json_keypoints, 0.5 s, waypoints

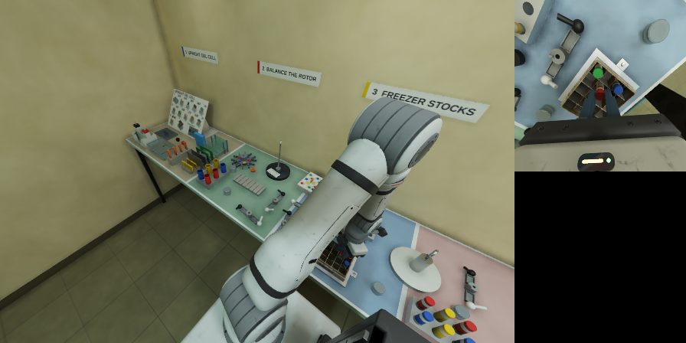R -56 -388 858, 0 0 -100, -72 69 0, 17. Base. Camera -23 86 1580, 48 -57 -67, -76 -64 0
{"arm": {"points": [-56.3, -387.7, 977.8, -42.6, -400.2, 857.8, -69.3, -374.8, 857.8]}, "base": [0.0, 0.0, 0.000]}

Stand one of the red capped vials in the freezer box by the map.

{"arm": {"points": [-56.3, -387.7, 962.8, -44.7, -398.5, 842.8, -67.4, -376.9, 842.7]}}
